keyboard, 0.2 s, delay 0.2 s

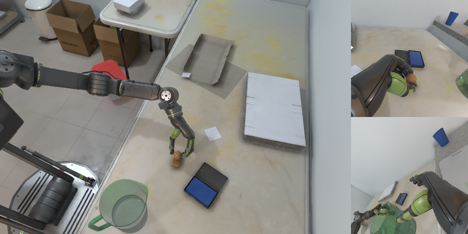R -169 654 -30, 40 12 91, 91 0 -41, 96, tips 15 -12 123, 21 106 124, 4 106 125, -13 107 122, -28 104 102. L 24 797 385, -29 68 -67, -92 0 40, 26, tips 15 -26 125, 21 -68 126, 4 -66 126, -12 -66 122, -28 -70 109. Camera 862, 2 82 57, 100 -2 0

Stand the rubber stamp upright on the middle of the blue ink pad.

L> x16 thumb 1 -6 -2 index 0 3 -1
